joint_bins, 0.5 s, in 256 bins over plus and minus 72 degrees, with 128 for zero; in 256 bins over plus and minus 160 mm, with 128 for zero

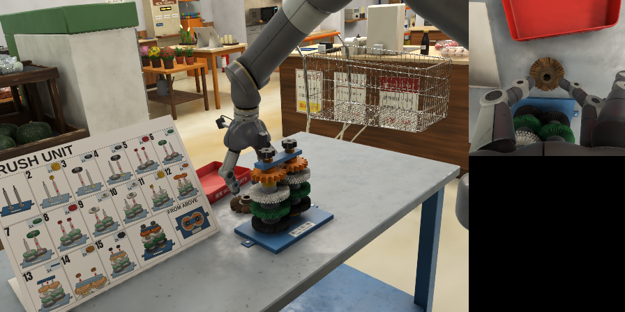R joints -52 45 -33 90 15 54 73, 619 307 870, 12 3 -99, 20 -98 0, 46, tips 0 -36 176, 30 124 157, 0 33 178, -30 122 159. Torso joints 719. Base. Camera -225 771 1306, 83 -43 -35, -49 -87 -9

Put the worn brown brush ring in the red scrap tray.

130 133 131 129 133 121 128 77 128 128 128 128 128 128 128 128 128 128 128 128 128 128 128 128
